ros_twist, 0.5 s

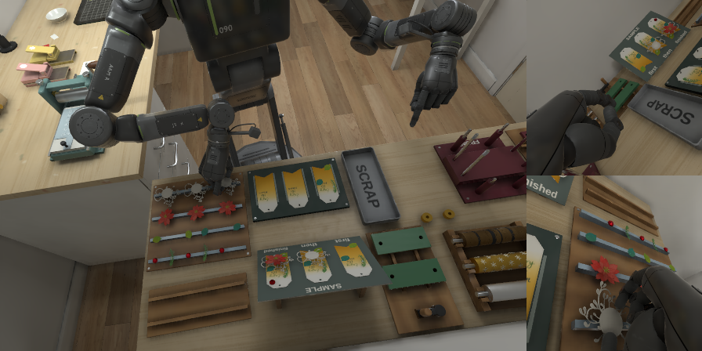R 350 -169 20, 2 -2 -100, 82 -58 3, 20, tips 17 22 107, 18 69 108, 6 44 67, -10 42 60, -21 40 54. L 391 383 163, 23 -16 -96, -80 54 -28, 0, tips 33 -78 94, 29 -110 122, 6 -40 64, -10 -38 59, -22 -38 55. Base. Camera 786 -104 747, -50 6 -86, 28 96 -9

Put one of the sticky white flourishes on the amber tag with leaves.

right_twist: {linear: {x: 0.036, y: 0.178, z: 0.045}, angular: {x: 0.01, y: 0.01, z: 0.00}}
right_gripper: {position: 0.016}
right_thumb: {thumb_x: 0.000, thumb_y: 0.000, thumb_z: 0.000}
right_index: {index_x: 0.000, index_y: 0.000, index_z: 0.000}
right_middle: {middle_x: 0.000, middle_y: 0.000, middle_z: 0.000}
right_ring: {ring_x: 0.000, ring_y: 0.000, ring_z: 0.000}
right_little: {little_x: 0.000, little_y: 0.000, little_z: 0.000}
left_twist: {linear: {x: 0.001, y: 0.001, z: -0.001}, angular: {x: 0.00, y: 0.00, z: 0.00}}
left_gripper: {position: 0.000}
left_thumb: {thumb_x: 0.000, thumb_y: 0.000, thumb_z: 0.000}
left_index: {index_x: 0.000, index_y: 0.000, index_z: 0.000}
left_middle: {middle_x: 0.000, middle_y: 0.000, middle_z: 0.000}
left_ring: {ring_x: 0.000, ring_y: 0.000, ring_z: 0.000}
left_little: {little_x: 0.000, little_y: 0.000, little_z: 0.000}
cmd_vel: {linear: {x: 0.000, y: 0.000}, angular: {z: 0.000}}
